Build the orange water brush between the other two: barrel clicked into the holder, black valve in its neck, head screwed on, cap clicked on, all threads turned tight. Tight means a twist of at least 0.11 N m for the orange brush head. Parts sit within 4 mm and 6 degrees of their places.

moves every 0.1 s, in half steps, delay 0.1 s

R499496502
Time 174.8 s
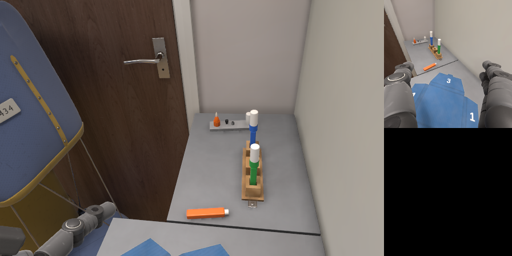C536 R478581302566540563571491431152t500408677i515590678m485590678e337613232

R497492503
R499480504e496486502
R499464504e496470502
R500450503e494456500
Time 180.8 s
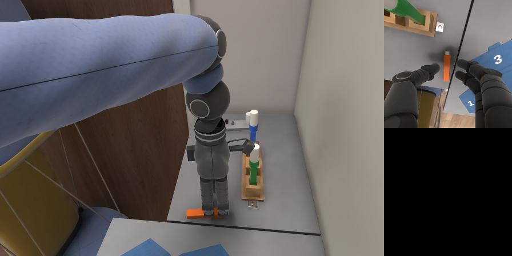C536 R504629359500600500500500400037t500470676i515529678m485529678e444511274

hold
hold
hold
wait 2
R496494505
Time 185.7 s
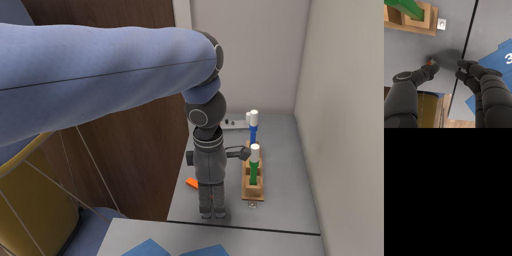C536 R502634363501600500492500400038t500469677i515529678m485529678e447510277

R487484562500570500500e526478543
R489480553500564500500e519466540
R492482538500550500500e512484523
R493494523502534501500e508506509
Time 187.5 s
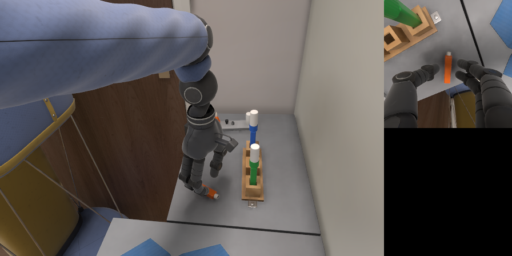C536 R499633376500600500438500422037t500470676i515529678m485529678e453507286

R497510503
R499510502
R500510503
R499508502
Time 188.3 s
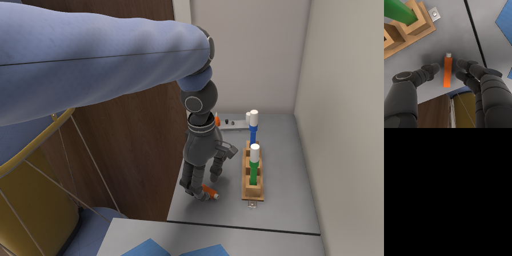C536 R499638376500600500438500421037t500470676i515529678m485529678e454510286

R499510502
R499508502
R497508503
R499508504
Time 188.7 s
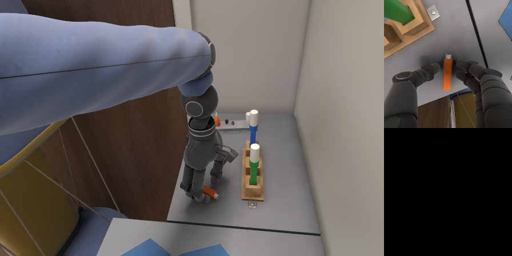C536 R499640376500600500438500421037t500470676i515529678m485529678e454512286

R500508503
R499506502
R499504502
R499498502
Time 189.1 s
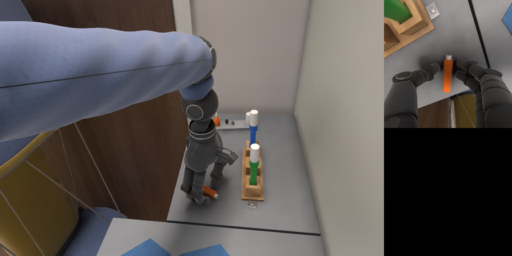C536 R499642376500600500438500421036t500470676i515529678m485529678e455513286

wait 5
R499496502t500502500i500498500m500498500
R499496502499498502500t500504500i500495500m500496500
Rm500495500
Rt500504500i500495500m500495500
Rt500504500i500495500m500495500
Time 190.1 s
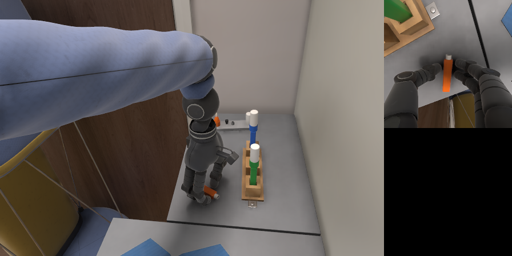C536 R499642376499600500439499421028t500474676i515524678m485524678e455513287

Rt500504500i500495500m500495500
Rt500504500i500495500m500495500
Rt500504500i500495500m500495500
Rt500504500i500495500m500495500
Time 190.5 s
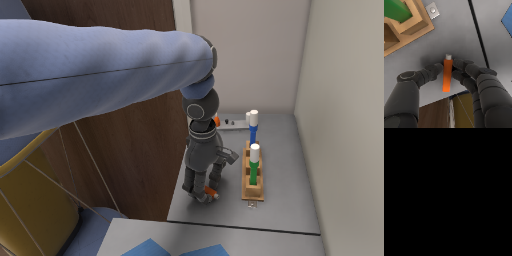C536 R499642376499600500439499421019t500478676i515519678m485519678e455513287

Rt500504499i500496499m500496499
Rt500516493i500488495m500488495
Rt500527487i500479491m500480491
R497496503t500529485i500477490m500478490
R497490503t500529485i500476489m500477489
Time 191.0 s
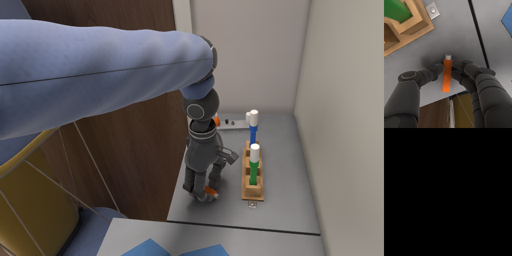C536 R499642376499600500439499421014t500481675i515517678m485517678e455513287

R500480503501498498500
R506466505505486488500t500528486
R512458508508474475500
R521458513508464462500
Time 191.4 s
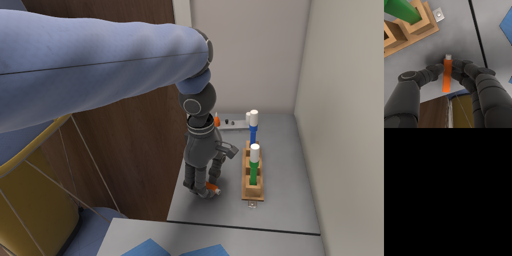C536 R500637377505600502444504417014t500481675i515517678m485517678e453511285

R530464517508460454500
R534468521506462450500
R537472521503466447500
R536472523498472443500e473524461
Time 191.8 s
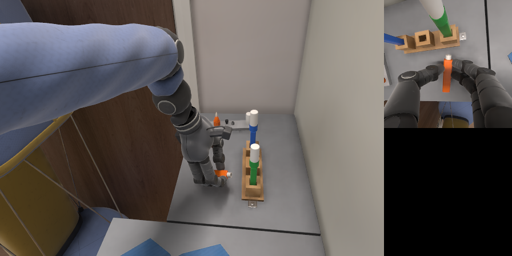C536 R509629381539591513477523406014t500481675i515517678m485517678e444510273

R533472523494478442500e484528473
R532472524491484443500e498536487
R530474526488490443500
R528476526485496443500
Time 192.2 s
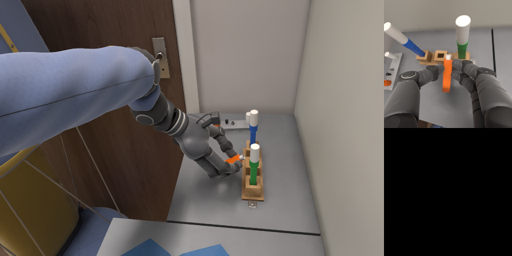C536 R517623386570570515499522402014t500481675i515517678m485517678e443516271

R525478524486502446500
R520482520486506454500
R514486517488508461500
R511488515490508468500
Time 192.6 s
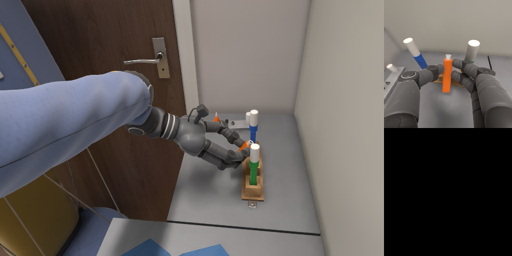C536 R522618389589544507501512401014t500481675i515517678m485517678e450525277

R508490515491510471500
R511488518489512467500e552468587
R514488520488514461500e568468608
R514488520487516463500e562494600
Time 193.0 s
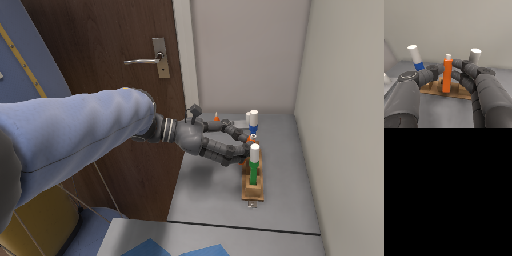C536 R524616390596526498496506400014t500481675i515517678m485517677e455527284

R510496516488514468500e544538569
R506500508492512475500e532538551
R505500507496510480500e523530541
R502502507495508488500e516522527
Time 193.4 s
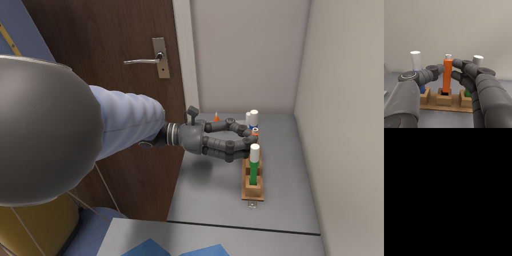C536 R527615392599504487487501401014t500481675i515517678m485517677e466531301

R502502504497506492500
R499500504
hold
R499498502498500499500
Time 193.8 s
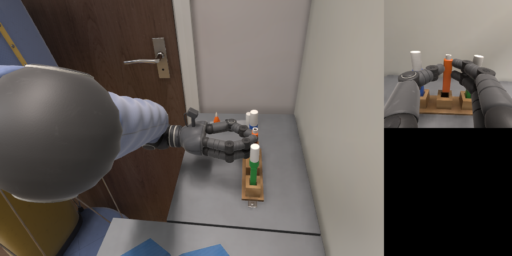C536 R527615392599500484484500401014t500481675i515517678m485517677e468533303

hold
R500498503
hold
hold
hold
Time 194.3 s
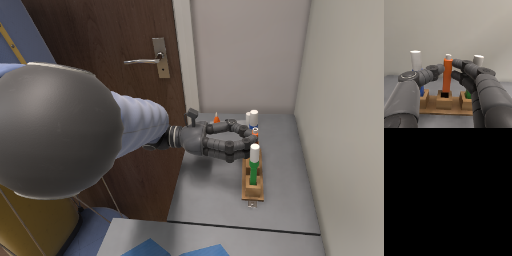C536 R527615392599500484484500401014t500481675i515517678m485517677e468533304

R497498503
R497500503
R498504506
R498508506500502500500
R496508507
R496508507500502500500
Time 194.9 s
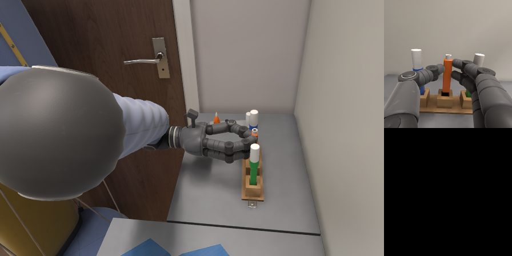C536 R527617393599500483483500401014t500481675i515517678m485517677e468536304

R498506506
R499506504
R500504503
R500504503
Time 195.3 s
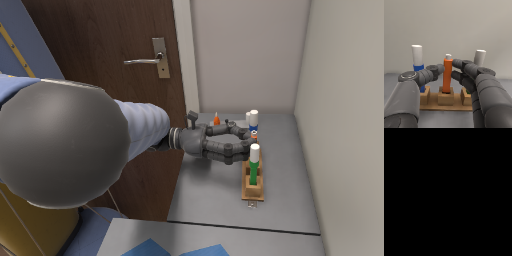C536 R527619393599500483483500401014t500481675i515517678m485517677e469538305

R499506502
R499510502
R499510504
R499508504
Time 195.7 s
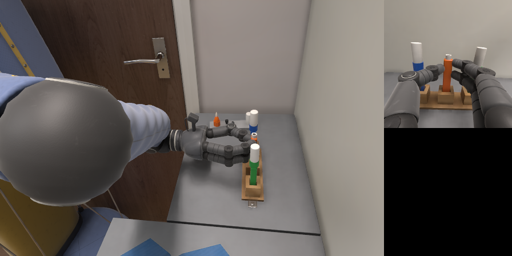C536 R527621393599500483483500401014t500481675i515517678m485517677e469538306

R499510502
R499510502
R499510502
R499512502
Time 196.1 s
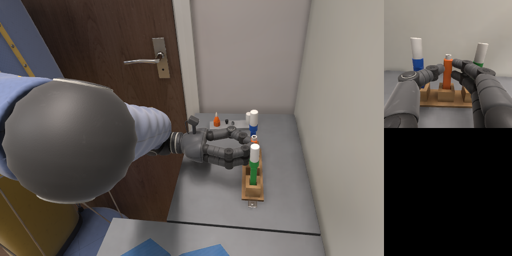C536 R527622393599500483483500401014t500481675i515517678m485517677e470539307

R500514503
R500512503
R499514502
R499516502
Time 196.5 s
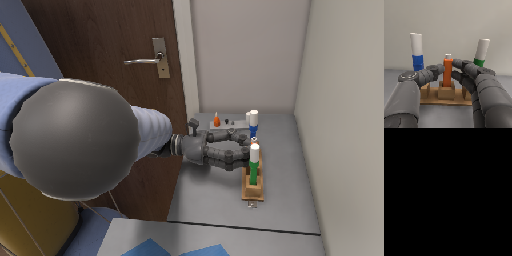C536 R527624393598499483483500402014t500481675i515517678m485517677e470540308

R499520502
R500518503
R499516502
R497514503
